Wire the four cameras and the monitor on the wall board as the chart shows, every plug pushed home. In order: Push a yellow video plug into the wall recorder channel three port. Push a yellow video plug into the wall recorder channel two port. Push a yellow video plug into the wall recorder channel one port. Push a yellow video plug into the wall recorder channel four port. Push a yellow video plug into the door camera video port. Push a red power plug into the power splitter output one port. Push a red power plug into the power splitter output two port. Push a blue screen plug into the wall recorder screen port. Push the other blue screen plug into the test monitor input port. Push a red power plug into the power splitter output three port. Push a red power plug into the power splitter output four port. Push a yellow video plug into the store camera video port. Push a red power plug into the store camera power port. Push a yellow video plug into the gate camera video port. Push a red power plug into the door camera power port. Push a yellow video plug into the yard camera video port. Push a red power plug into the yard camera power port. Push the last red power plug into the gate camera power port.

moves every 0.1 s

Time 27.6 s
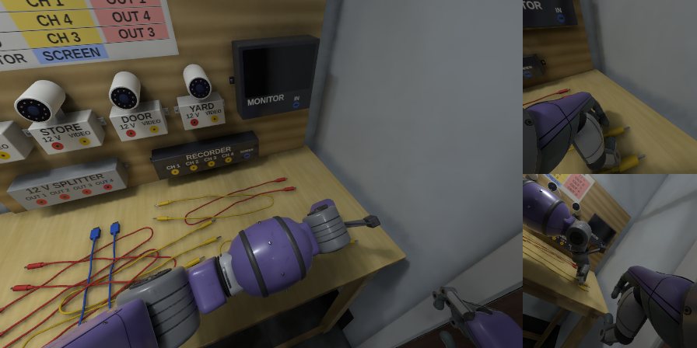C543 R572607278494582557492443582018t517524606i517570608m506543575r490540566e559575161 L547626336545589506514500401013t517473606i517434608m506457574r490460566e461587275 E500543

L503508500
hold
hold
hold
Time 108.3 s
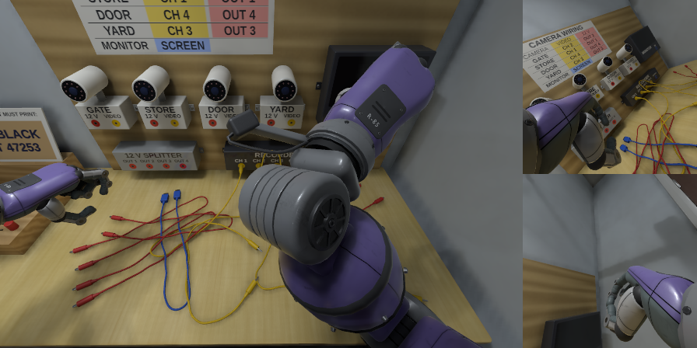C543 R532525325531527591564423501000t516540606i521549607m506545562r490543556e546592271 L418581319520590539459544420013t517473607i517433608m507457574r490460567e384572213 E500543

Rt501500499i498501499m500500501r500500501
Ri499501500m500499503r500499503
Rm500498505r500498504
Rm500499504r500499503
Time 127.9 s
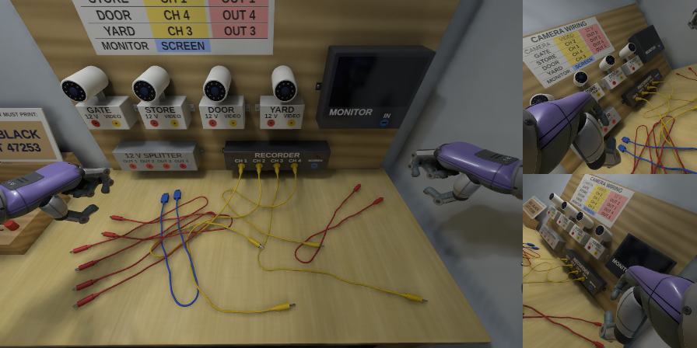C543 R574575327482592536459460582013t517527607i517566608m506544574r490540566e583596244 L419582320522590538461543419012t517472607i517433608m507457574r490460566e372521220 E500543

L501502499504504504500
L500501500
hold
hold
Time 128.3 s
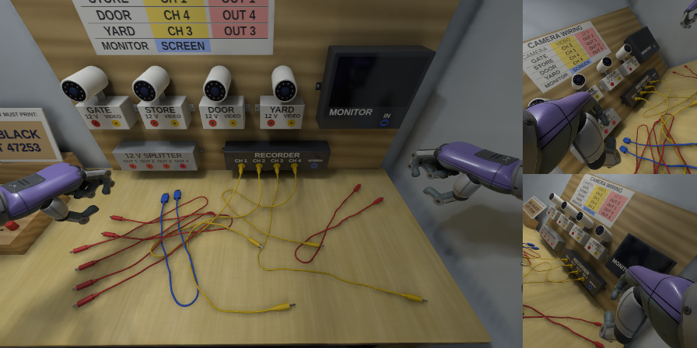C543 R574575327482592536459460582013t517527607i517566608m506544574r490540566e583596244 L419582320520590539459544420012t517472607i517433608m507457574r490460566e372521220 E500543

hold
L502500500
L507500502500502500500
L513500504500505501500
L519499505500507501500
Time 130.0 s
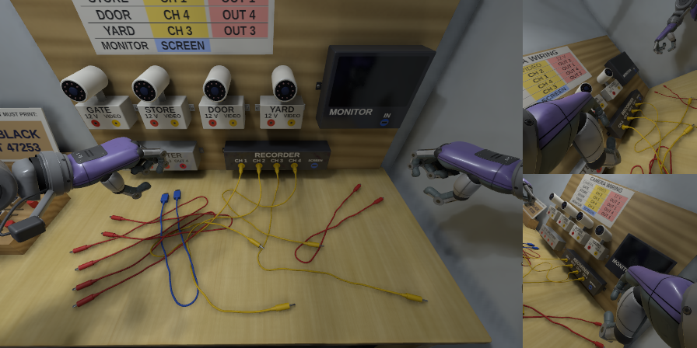C543 R574575327482592536459460582013t517527607i517566608m506544574r490540566e583596244 L443574328529587540440549437012t517472607i517433608m507457574r490460566e380564232 E500543

L472504496499491500500e517533483
L468507494498490500500e517529482
L467509491497490500500e516526481
L470510490497491500500e515520483
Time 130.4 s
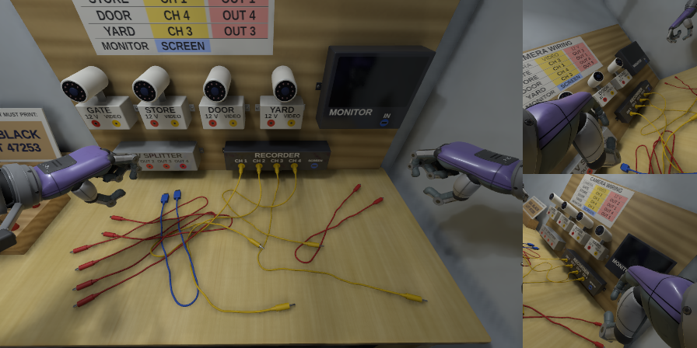C543 R574575327482592536459460582013t517527607i517566608m506544574r490540566e583596244 L430577325524588542450548428012t517472607i517433608m507457574r490460566e387578224 E500543

L473511489496492500500e513516484
L478509490497493500500e510511487
L484507492498495500500e506507491
L491504495498497500500e503504495
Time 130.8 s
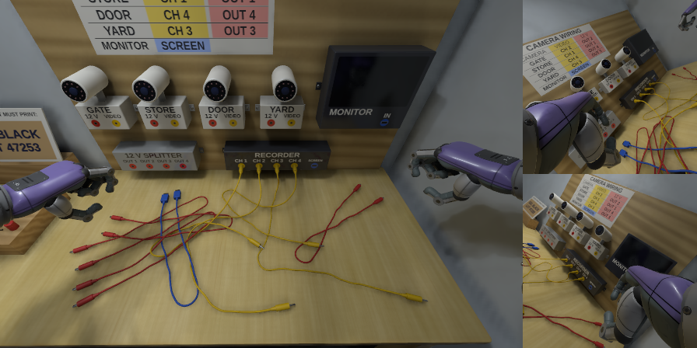C543 R574575327482592536459460582013t517527607i517566608m506544574r490540566e583596244 L420581321521589540457545422012t517472607i517433608m507457574r490460566e392583218 E500543

L497501499
L499500500
hold
hold
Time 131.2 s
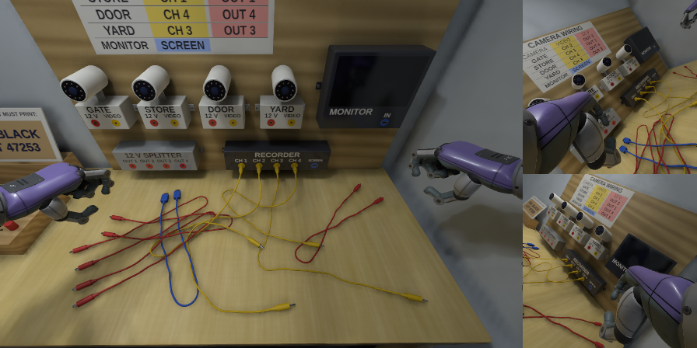C543 R574575327482592536459460582013t517527607i517566608m506544574r490540566e583596244 L419582320520590539459544420012t517472607i517433608m507457574r490460566e392583218 E500543

L511503501499499499500
L523506501497498498500
L537510501494498497500
L547513502492497496500e511511516
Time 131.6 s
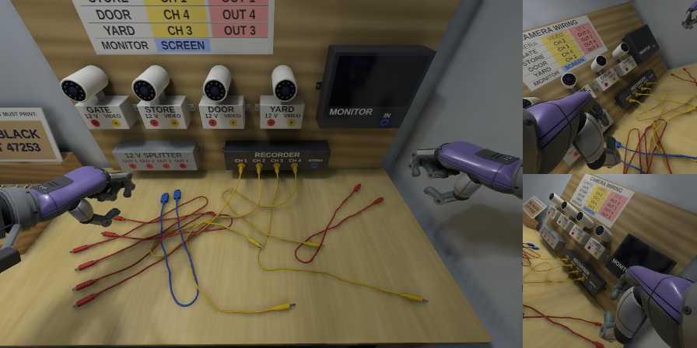C543 R574575327482592536459460582013t517527607i517566608m506544574r490540566e583596244 L431585320522591534462540416012t517472607i517433608m507457574r490460566e394585220 E500543

L553515502491496496500e518516521
L555515502491496495500e524519524
L556516501491497495500e529521525
L556516501491497495500
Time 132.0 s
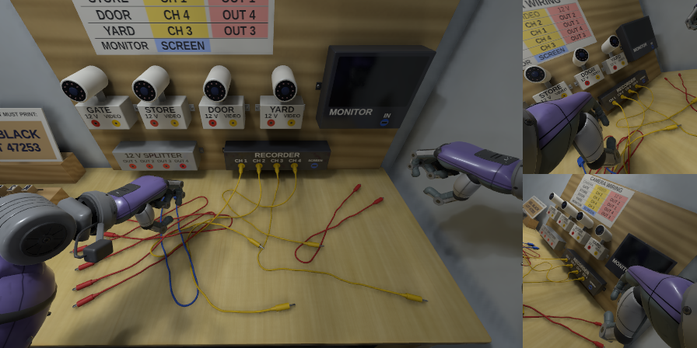C543 R574575327482592536459460582013t517527607i517566608m506544574r490540566e583596244 L455592321527593523470531410012t517472607i517433608m507457574r490460566e404593230 E500543

L556515502492496495500
L557515502491496495500
L555516502491496495500
L556517502491496495500
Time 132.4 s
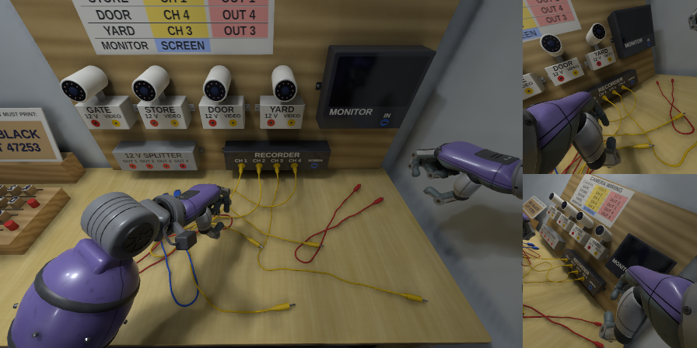C543 R574575327482592536459460582013t517527607i517566608m506544574r490540566e583596244 L480599322534593512478520405012t517472607i517433608m507457574r490460566e421601240 E500543

L556516501491497495500
L556515501492497495500e539505514
L556516502491496495500e524498520
L555516502491496495500e511492528
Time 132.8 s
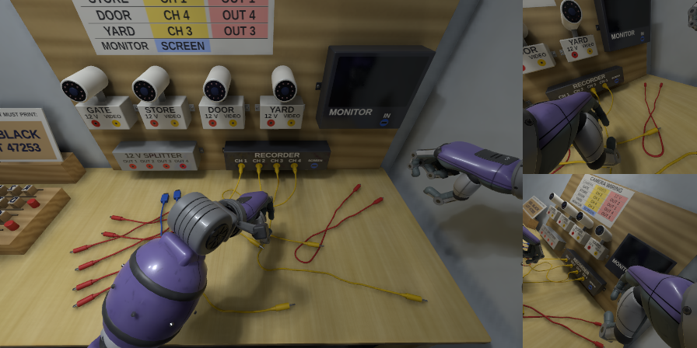C543 R574575327482592536459460582013t517527607i517566608m506544574r490540566e583596244 L505606322540592501484508402012t517472607i517433608m507457574r490460566e437603248 E500543

L550516502492497496500e508490529
L544517501493497496500e508490525
L528518501496498497500e501492517
L509517501e492495508
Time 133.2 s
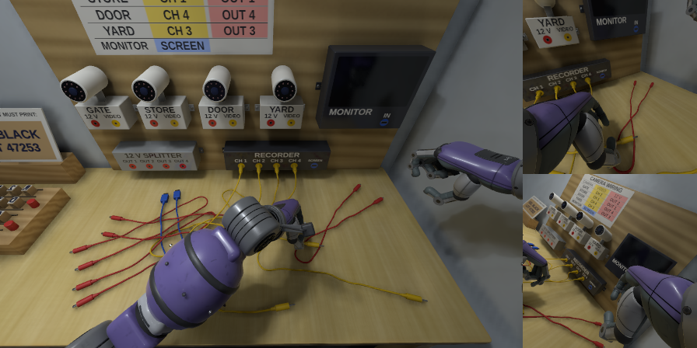C543 R573575327482592536459460582013t517527607i517566608m506544574r490540566e583596244 L521614322544590495488500401012t517472607i517433608m507457574r490460566e439599258 E500543

L501512500499500499500e492497502
L500506500e497499500
hold
hold
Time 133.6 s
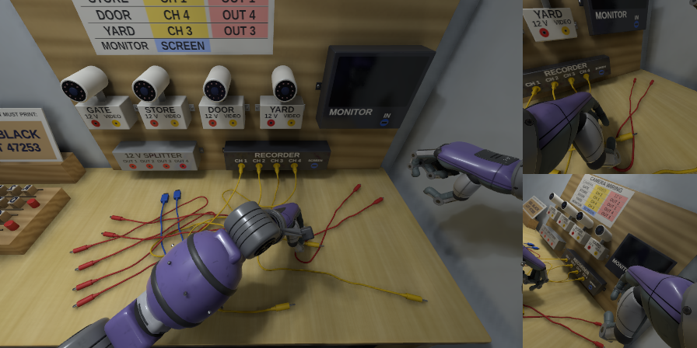C543 R574575327482592536459460582013t517527607i517566608m506544574r490540566e583596244 L521616322545589494488500401012t517472607i517433608m507457574r490460566e438598259 E500543

L499499500
hold
L501502500
L506510501
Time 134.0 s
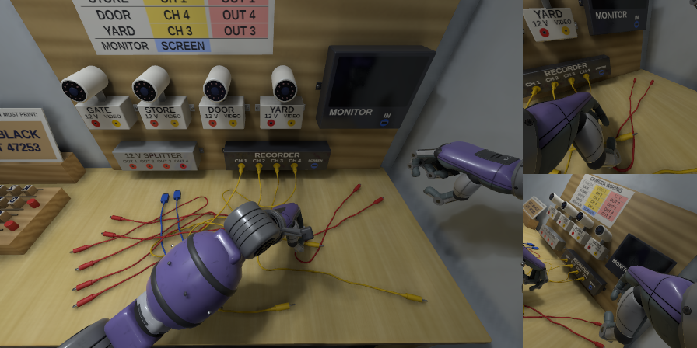C543 R574575327482592536459460582013t517527607i517566608m506544574r490540566e583596244 L521617323545589494488500401012t517472607i517433608m507457574r490460566e438598259 E500543

L511517502500501500500
L512520501
L510518500500501500500
L508515500
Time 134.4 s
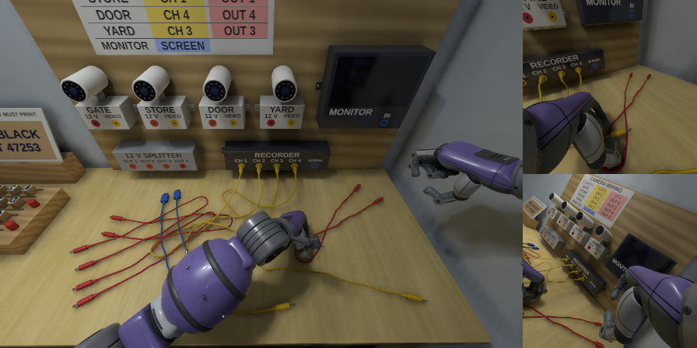C543 R574575327482592536459460582013t517527607i517566608m506544574r490540566e583596244 L526625323545589493486500401012t517472607i517433608m507457574r490460566e441599258 E500543

L506512500
L504507499
hold
hold
hold
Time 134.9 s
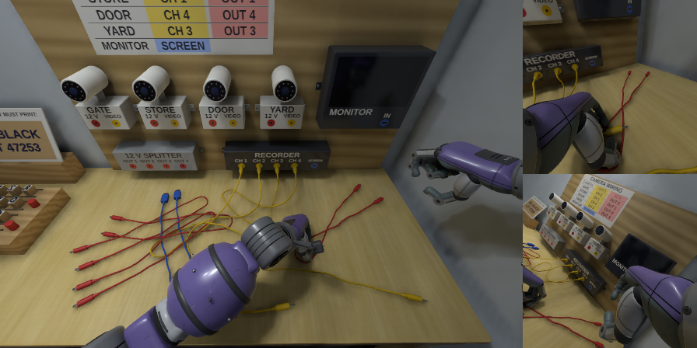C543 R574575327482592536459460582013t517527607i517566608m506544574r490540566e583596244 L527627323545589494486500401012t517472607i517434608m507457574r490460566e443600257 E500543

Lt500496500i500505500
hold
hold
Lt500498500i500505500
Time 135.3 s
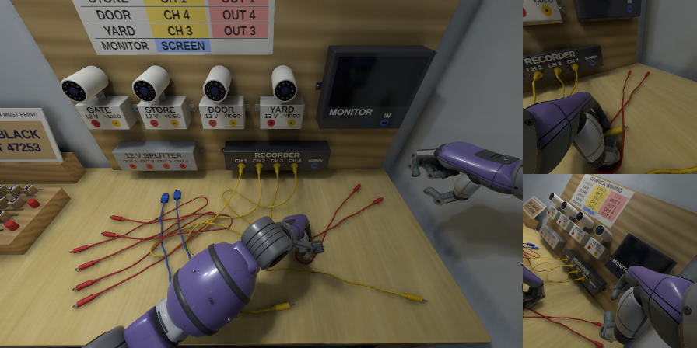C543 R574575327482592536459460582013t517527607i517566608m506544574r490540566e583596244 L527627323545589494486500401007t517469607i518438608m507457574r490460566e443600257 E500543

Lt500498500i500505500
Lt500498500
Li501505500
Lt500502500i501505500
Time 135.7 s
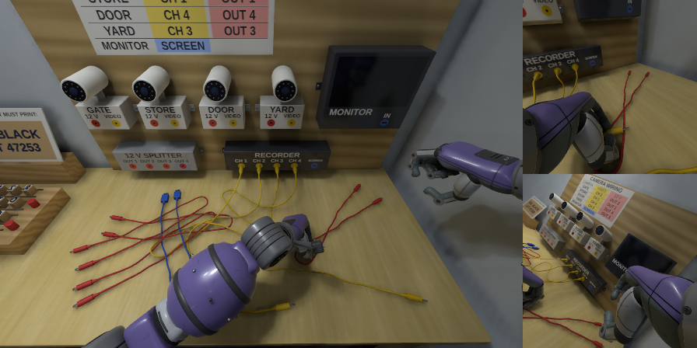C543 R574575327482592536459460582013t517527607i517566608m506544574r490540566e583596244 L527627323545589494486500401003t517467607i518442608m507457574r490460566e443600257 E500543

Li501505500
Li500506499
Li500506499
Li501506498
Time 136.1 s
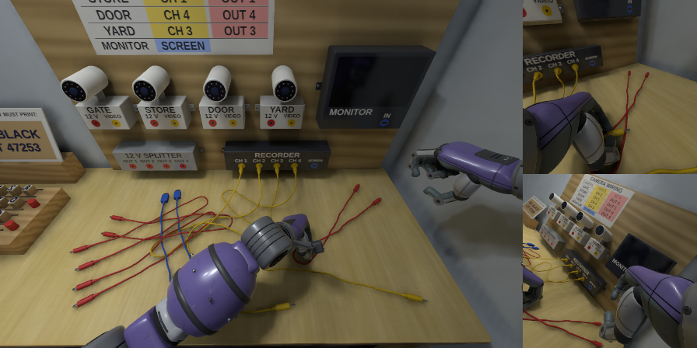C543 R574575327482592536459460582013t517527607i517566608m506544574r490540566e583596244 L527627323545589494486500401003t518470607i519446609m507457574r490460566e443600257 E500543

Lt500497499i500503498
Lt500492497i501506496m500500498r500500498
Lt501488494i502510493m500500497r500500497
Lt501488494i503511493m500500497
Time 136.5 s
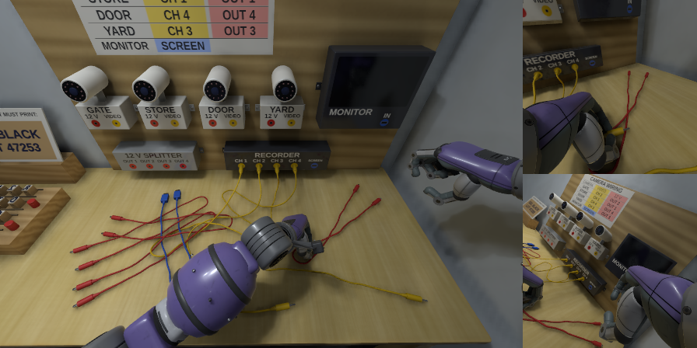C543 R574575327482592536459460582013t517527607i517566608m506544574r490540566e583596244 L527627323545589494486500401001t518467607i519446609m507457572r490460564e443600257 E500543

Lt501488493i503512492m500500497r500500497
Lt500491495i502510494m500500497r500500497
Lt500490495i502511494m500500497
Lt500489494i502512493m500500497r500499497
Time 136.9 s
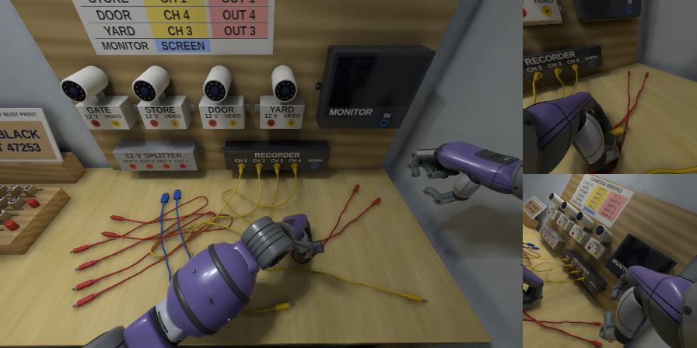C543 R574575327482592536459460582013t517527607i517566608m506544574r490540566e583596244 L527627323544589494486500401001t518467607i520446609m507457569r490460560e443600257 E500543

Lt501488493i503513491m500500497
Lm500500497r500499497
L500496501m500500497
L500488500m500500497r500499498
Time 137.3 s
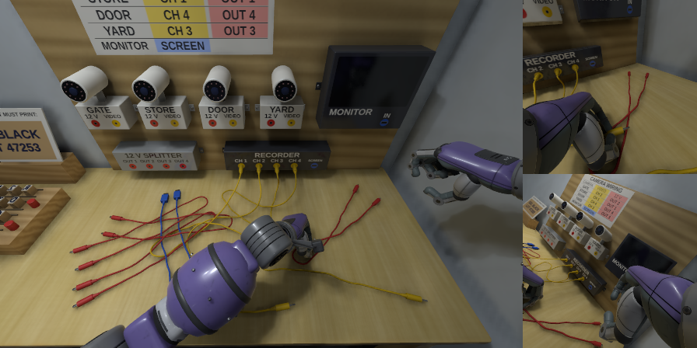C543 R574575327482592536459460582013t517527607i517566608m506544574r490540566e583596244 L527626323544589494486500401000t518467607i519446609m507456565r490458557e443600257 E500543

L500479500t500490494i502512492m500499498
L500476500t500493496i502509495r500499499
L500481500t500494497i502508496m500499499r500499499e499496508
L501490500i500508495e498497505
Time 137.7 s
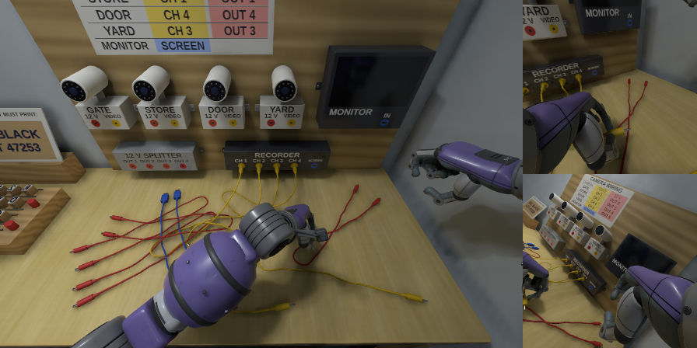C543 R574575327482592536459460582013t517527607i517566608m506544574r490540566e583596244 L527618323545589494486500401001t518467607i521446610m507456563r490457556e443598260 E500543

hold
hold
hold
hold
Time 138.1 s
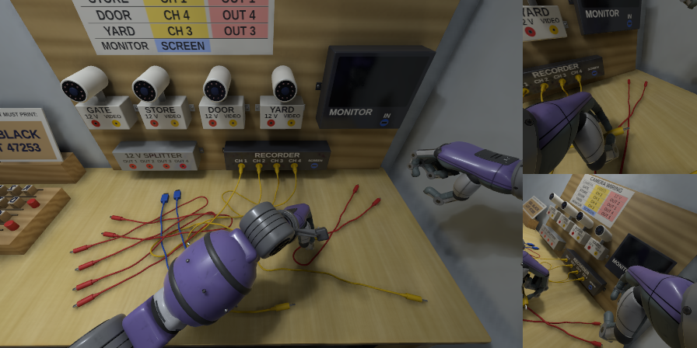C543 R574575327482592536459460582013t517527607i517566608m506544574r490540566e583596244 L527618323545589494486500401001t518467607i519446610m507455563r490457556e443598260 E500543

L498489501499499499500
L495479504497496497500
L488477509493490494500e492493511
L480481514488484490500e483489515
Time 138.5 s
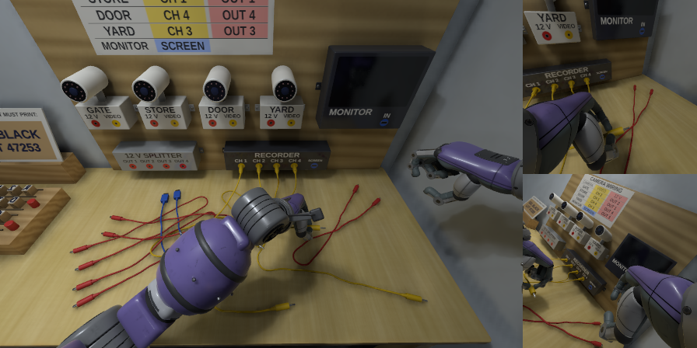C543 R574575327482592536459460582013t517527607i517566608m506544574r490540566e583596244 L524609325551585492497493400001t518467607i519446610m507455563r490457556e442596263 E500543

L475482517485481488500e483489513
L475482517484480488500e491494506
L476481516484479487500e498498503
L476481516484479487500e495496505
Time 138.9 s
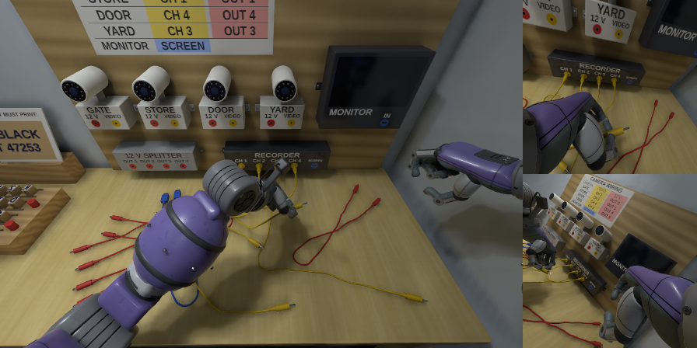C543 R574575327482592536459460582013t517527607i517566608m506544574r490540566e583596244 L514601332570571492523468408001t518467607i519446610m507455563r490457556e437594266 E500543

L475481517484479487500e491492508
L474481517484479488500e494493508
L476483516484480488500t500494496i502509494e501496505
L477482515485480488500e504497505
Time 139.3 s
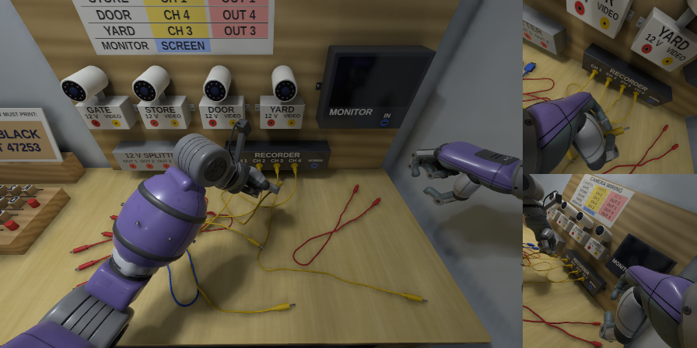C543 R574575327482592536459460582013t517527607i517566608m506544574r490540566e583596244 L503592340583555501540442429001t518467607i519446609m507455563r490457556e435591269 E500543

L476481516484479488500i502508495e497493508
L476482515484479488500t500493496i502509494e492490511
L477482515485479488500t499494496e496491510
L477481515484479487500t499493496i501510494e500492509
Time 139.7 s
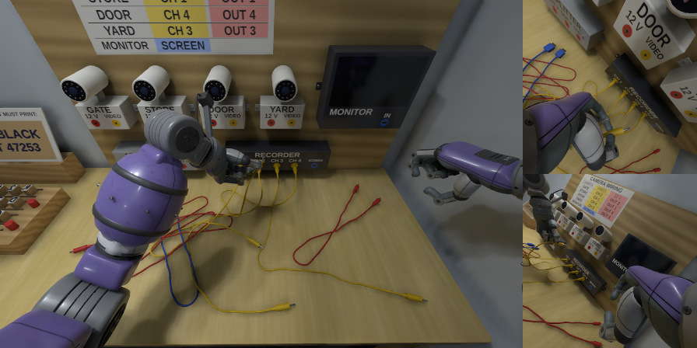C543 R574575327482592536459460582013t517527607i517566608m506544574r490540566e583596244 L493583347590541518544420460001t517467607i520446610m507455563r490457556e434588273 E500543

L477481515484479487500t500491495i501511493e495488511
L477481515484480488500i502512492e494488511
L477481515485480488500t501489494i502513491e500489511
L479483516486480488500t501490494i501512492e503490511
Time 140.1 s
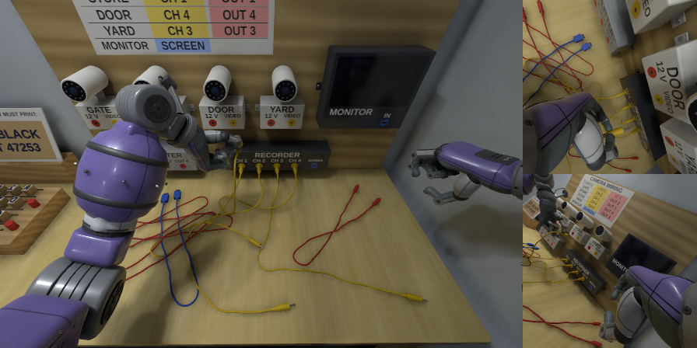C543 R574575327482592536459460582013t517527607i517566608m506544574r490540566e583596244 L483575354588529537534406493001t517467607i519446609m507455563r490457556e432583277 E500543

L484489521488484491500t501489494i503513491e497485512
L489496526491489494500t501488493i503514490e495483513
L493501526496494497500
L497504521499498499500
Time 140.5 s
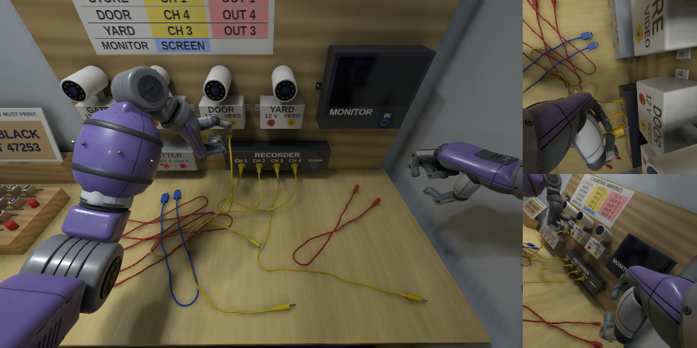C543 R574575327482592536459460582013t517527607i517566608m506544574r490540566e583596244 L478573365584527546526404508001t517466607i519446609m507455563r490457556e432577283 E500543

L500503512i503514491
L501501505t500490494i502512492
Lt500494496i502509494
L500500500t500495497i502508495
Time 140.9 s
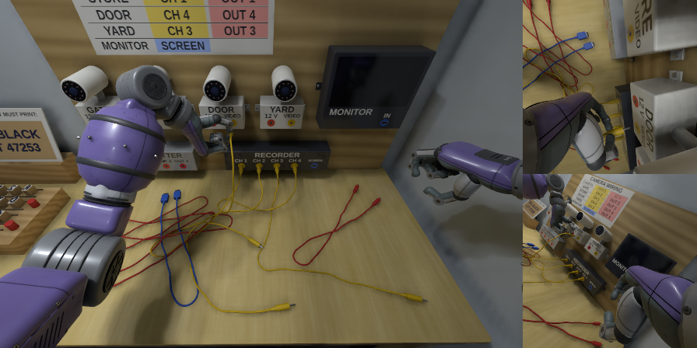C543 R574575327482592536459460582013t517527607i517566608m506544574r490540566e583596244 L478574368584527546526404508001t517466607i521446610m507455563r490457556e433575284 E500543

hold
hold
L501500504501503499500t501493496i500510494
L502500508501505499500
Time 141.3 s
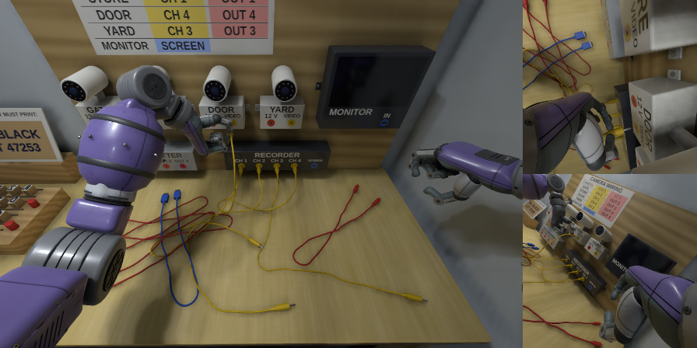C543 R574575327482592536459460582013t517527607i517566608m506544574r490540566e583596244 L479574369586526544526404506001t517467607i523446610m507455563r490457556e433575285 E500543

L502500509501504499500
L501500507500503500500
L500499506
L499499506500500500500
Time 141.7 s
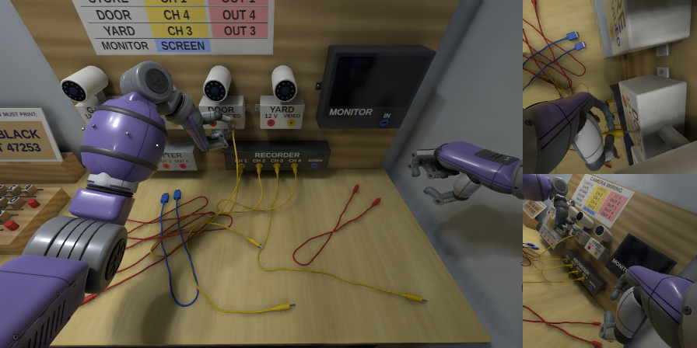C543 R574575327482592536459460582013t517527607i517566608m506544574r490540566e583596244 L479574372588526541526404505000t516467608i524447609m507455563r490457556e434571287 E500543

hold
Lt503492495
Lt504490494i497510493
Lt504489493i497512492
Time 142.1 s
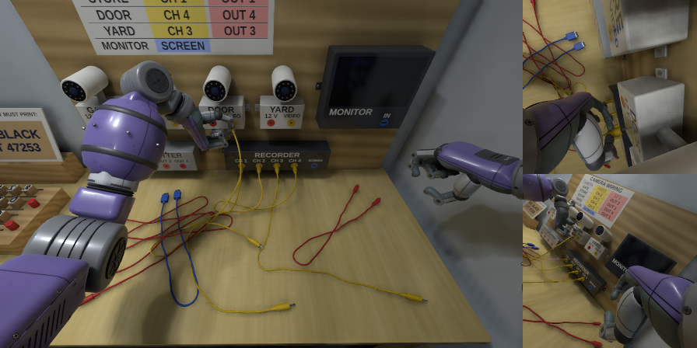C543 R574575327482592536459460582013t517527607i517566608m506544574r490540566e583596244 L479573372587525542526403505000t515466607i520446610m507455563r490457556e434571287 E500543

Lt505488493i499513491
Lt505487492i503515489
Lt504485491i504516488
Li504517488
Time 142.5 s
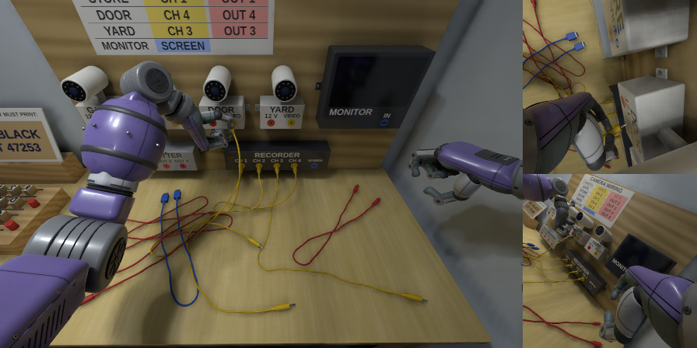C543 R574575327482592536459460582013t517527607i517566608m506544574r490540566e583596244 L479574372587525542526403505000t517466607i519446610m507455563r490457556e434571287 E500543

hold
hold
L500500500
L500500498
L502501498
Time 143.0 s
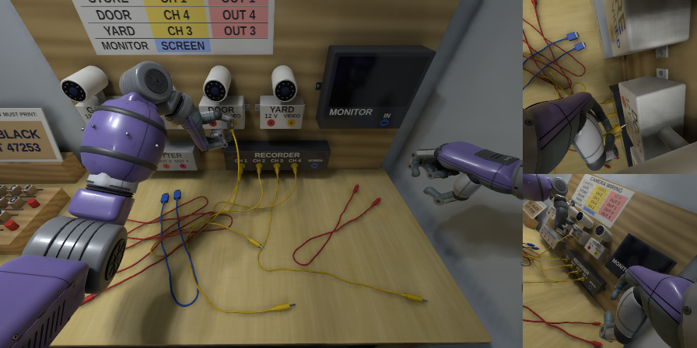C543 R574575327482592536459460582013t517527607i517566608m506544574r490540566e583596244 L479573371587525542526403505000t518466607i519446609m507455563r490457556e434571287 E500543

L504501498t503489494i503513491
L506501499t502493496i502509494
L506502500
L504502500t501493496e498499500
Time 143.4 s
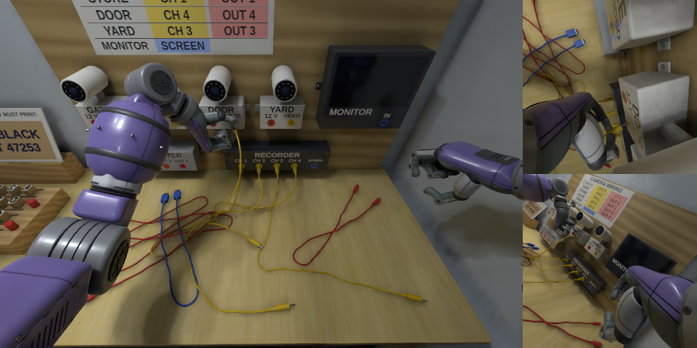C543 R574575327482592536459460582013t517527607i517566608m506544574r490540566e583596244 L481574371587525541526403505001t519466607i519446609m507455563r490457556e435572287 E500543

L502501500e495498500
hold
hold
hold
L501499500
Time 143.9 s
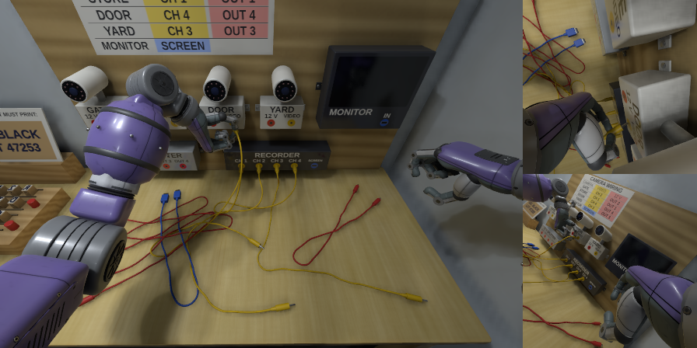C543 R574575327482592536459460582013t517527607i517566608m506544574r490540566e583596244 L481574371587525542526403505001t519466607i519446609m507455563r490457556e433571287 E500543

L501498500
L501498500
L501499501
L500499502
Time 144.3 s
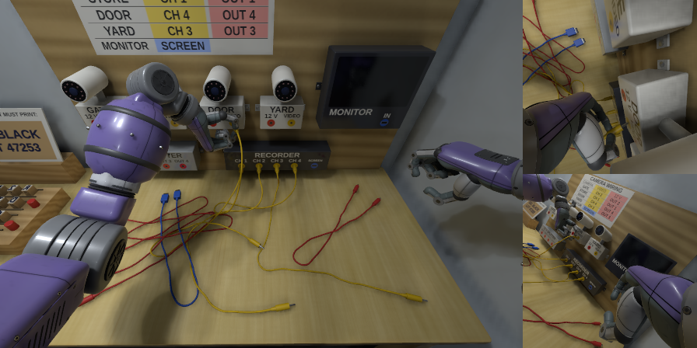C543 R574575327482592536459460582013t517527607i517566608m506544574r490540566e583596244 L482574371587525541526403505001t518466607i519446609m507455563r490457556e434571287 E500543

L499499502
hold
L500500501
hold
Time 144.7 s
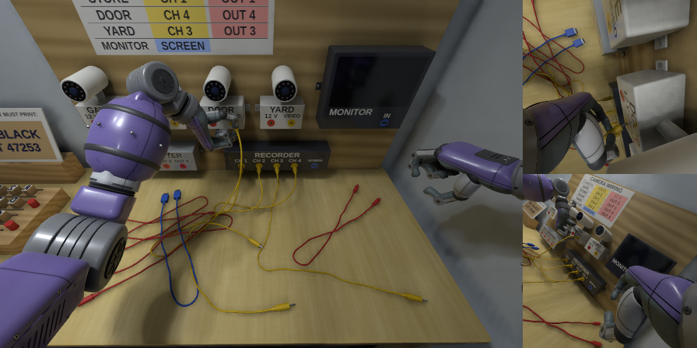C543 R574575327482592536459460582013t517527607i517566608m506544574r490540566e583596244 L482574372587525541526403505001t518466607i519446609m507455563r490457556e434571288 E500543

Lt500493496i502510493
hold
L499500501
L498500501
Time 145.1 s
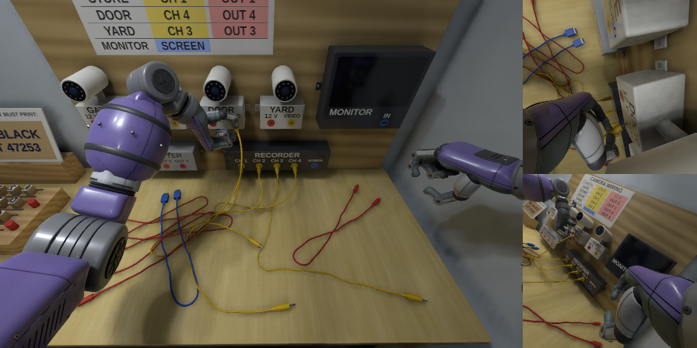C543 R574575327482592536459460582013t517527607i517566608m506544574r490540566e583596244 L482574372587525541526403505001t518466607i519446609m507455563r490457556e434570288 E500543

L497500502
L496500502t500491496i502512493
L495500502t501490495i503513492
L495500502t501489494i502514490
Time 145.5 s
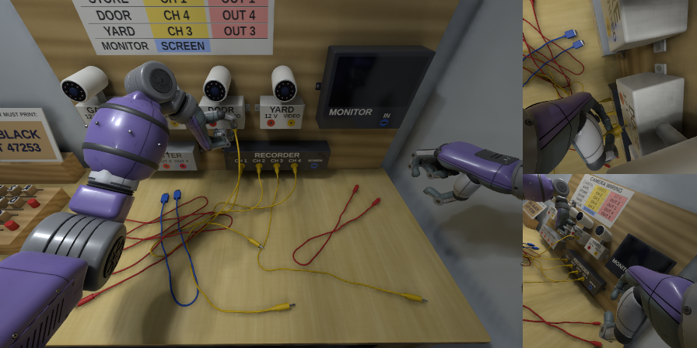C543 R574575327482592536459460582013t517527607i517566608m506544574r490540566e583596244 L480574373587526541526403505001t517466607i520446610m507455563r490457556e433570288 E500543

L496500502t502487493i502516489
L496500502t503486492i504517488
Lt503485492i503518487
hold
